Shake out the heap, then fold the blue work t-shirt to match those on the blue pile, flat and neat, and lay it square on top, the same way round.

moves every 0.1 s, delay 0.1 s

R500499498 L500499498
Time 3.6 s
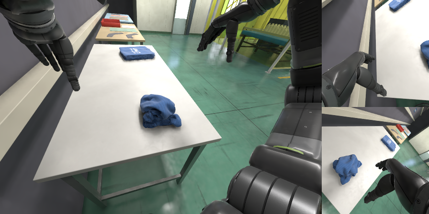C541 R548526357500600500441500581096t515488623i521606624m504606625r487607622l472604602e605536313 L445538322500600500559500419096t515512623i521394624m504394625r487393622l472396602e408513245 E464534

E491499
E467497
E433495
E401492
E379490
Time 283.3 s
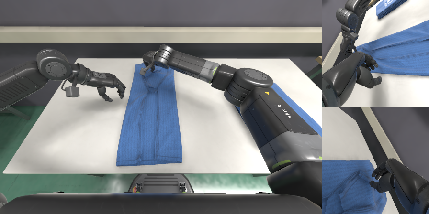C556 R487608391501594533438474574011t515534624i521560625m504560625r488560621l473562610e568564313 L451599331500600500413500451031t515476625i521430625m504430625r487430622l472428609e372559269 E500552

R519493488498503501500
R519493488498503501500
R518494488499502501500
R519494488499502500500
R519493488498503501500
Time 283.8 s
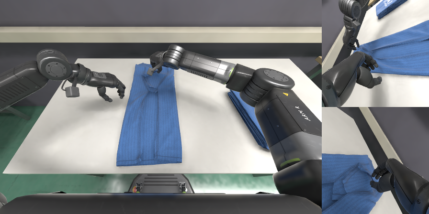C556 R497605384501595531442475577011t515534624i521560625m504560625r488560621l473562610e579563311 L451599331500600500413500451031t515476625i521430625m504430625r487430622l472428609e372559269 E500552

R514494491
R507497495
hold
hold
R508496495499502500500
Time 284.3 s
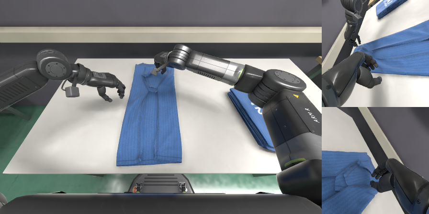C555 R500604382500596530443476579011t515534624i521560625m504560625r488560621l473562610e583563309 L450599331500600500413500451031t515476625i521430625m504430625r487430622l472428609e372559269 E500552

R516494490
R520493488499502501500 L502498498
R520494487499503501500
R519493488499503501500e517494493
R518493488498503501500
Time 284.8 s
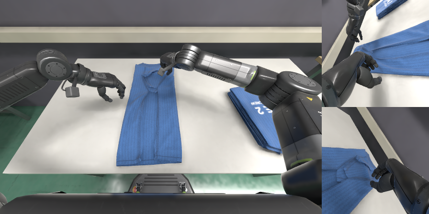C555 R509601377501596528448477582011t515534624i521560625m504560625r488560621l473562610e592562306 L451599331500600500413500451031t515476625i521430625m504430625r487430622l472428609e371559269 E500552

R518493488498503501500
R517494489499502501500
R511496493
R504498497
R501499499499500500500
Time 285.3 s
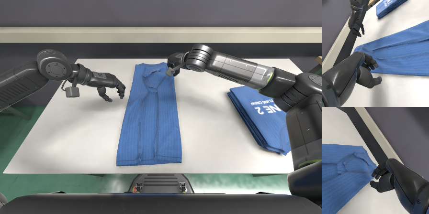C555 R516599372500596526451477584011t515534624i521560625m504560625r488560621l473562610e598561303 L450599331500600500413500451031t515476625i521430625m504430625r487430622l472428609e371559269 E500552

hold
hold
hold
B494501500
B482503500
B470506500
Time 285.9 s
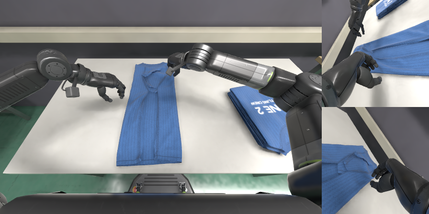C556 R516599372500597525451478584011t515534624i521560625m504560625r488560621l473562610e598560300 L450599331500600500413500451031t515476625i521430625m504430625r487430622l472428609e371559266 E500552

B459508500
B450509500
B443510500
B439512500
B438512500
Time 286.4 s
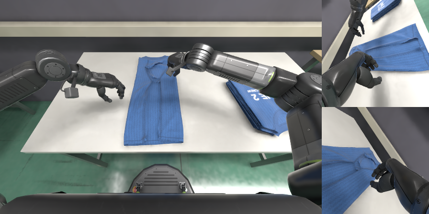C556 R516598372500597526451478584011t515534624i521560625m504560625r488560621l473562610e598560299 L450599331500600500413500451031t515476625i521430625m504430625r487430622l472428609e371559265 E500552

L500500501 B439511500
B443510500
B449510501
B456509501
B467506500
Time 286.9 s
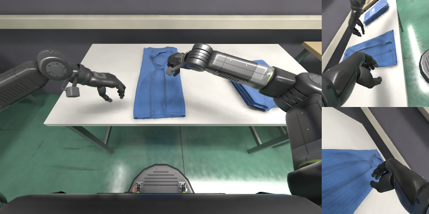C555 R516598373500597526451478584011t515534624i521560625m504560625r488560621l473562610e598560301 L450599332500600501413501451031t515476625i521430625m504430625r487430622l472428609e371559268 E500552

B479504500
B491502500
hold
hold
hold
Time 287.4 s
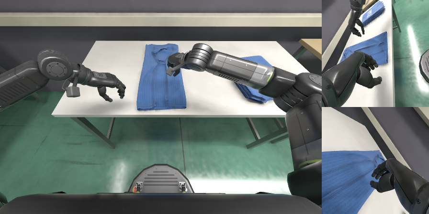C555 R516599373500597525451478584011t515534624i521560625m504560625r488560621l473562610e598560303 L451599332500600500413500451031t515476625i521430625m504430625r487430622l472428609e372559270 E500552

hold
hold
hold
hold
hold
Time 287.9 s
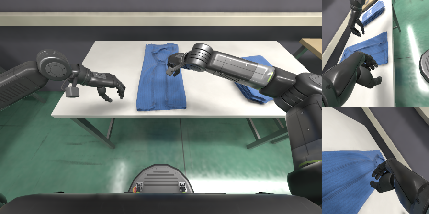C555 R516599373500597526451478584011t515534624i521560625m504560625r488560621l473562610e598560303 L450599331500600500413500451031t515476625i521430625m504430625r487430622l472428609e372559270 E500552

hold
R503505487499501501500t500497500i500503500m500503500r500503500l500503500 L513505502501493499500t500502500i500498500m500498500r500498500l500498500
R506512475497502502500t500492500i500508500m500508500r500509500l500508500 L524512505502486498500t500508500i500493500m500493500r500492500l500492500
R509515471496502502500t500487500i500513500m500513500r500510500l500512500 L529515506503484498500t500510500i500490500m500490500r500490500l501492500
R509515471497502502500t500484500i500516500m500516500r500512500l500516500 L530515506503484498500m500493500l501493500
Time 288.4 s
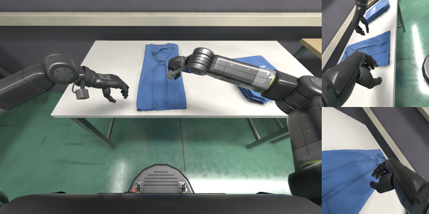C555 R517602366499597523453479586022t515529624i521565625m504565625r488566621l473568610e602563299 L457603333502600502420503440041t515481625i521425626m504425625r487424622l472422609e375562274 E500552

R507515471497502502500t500487500i500513500m500513500r500512500 L530515506503484497500l500496500
R507515472496502502500i500507500m500507500r500510500l500507499 L529514506503484497500
R506515472496502502500e511505489 L528514505503484498500
R507515471496502502500 L528514506504484498500
R507515471496502502500l500501500 L529514506504484497500
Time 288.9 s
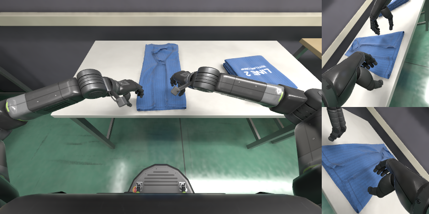C555 R521611350496598517457483589051t515514624i521580625m504580625r488581621l472582609e609568293 L473611337505600508442509419051t515486625i521420625m504420625r487419622l472417609e385573284 E500552

R506514473496502501500 L527514505503485497500
R504508484 L516508503502491499500
R501502494 L505502501501497500500
hold
hold
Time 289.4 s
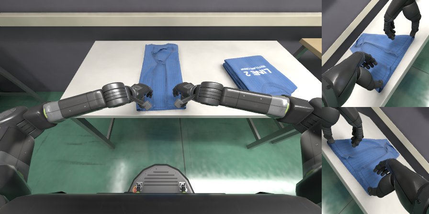C555 R523616342495599513459486590052t515513624i521580625m504580625r488581621l472583609e611570289 L481616340506599513457514411052t515486625i521420625m504420625r487419622l472417609e392580289 E500552

hold
hold
L499499499
R499499500
L499499499
hold
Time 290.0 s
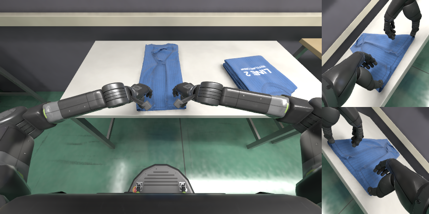C555 R522616342495599513459486590052t515513624i521580625m504580625r488581621l472583609e611570290 L481616340506599513457514411052t515486625i521420625m504420625r487419622l472417609e392580288 E500552

hold
hold
R501504498 L499504499
R502509498 L498510498
R502512499 L497512498
R502512499 L497511498
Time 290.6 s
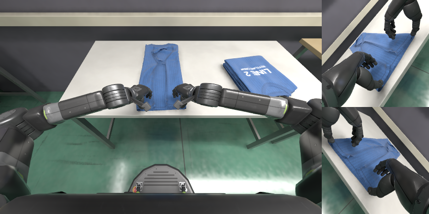C555 R523619342495599513459486590052t515513624i521580625m504580625r488581621l472583609e611572289 L480619340506599513457514411052t515486625i521420625m504420625r487419622l472417609e391581287 E500552

R502512498 L497511498
R502511499 L498512498
R501511499 L498512498e499502498
R500510499 L499511499
R500506499
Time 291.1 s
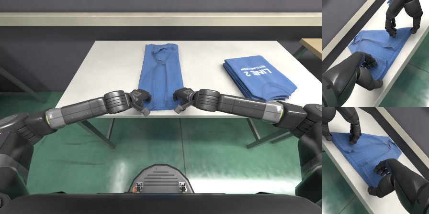C555 R524626341495599513459486590052t515513624i521580625m504580625r488581621l472583609e611575287 L479626339506599513457514411052t515486625i521420625m504420625r487419622l472417609e391583285 E500552

L500501499
hold
hold
R499500500t500505500i500495500m500495500r500495500l500494500 L501500500t500494500i500505500m500505500r500505500l500505500
R499500501 L501500501
R499500502t500505500i500495500m500495500r500495500l500494500 L501500501i500505500m500505500r500505500l500505500
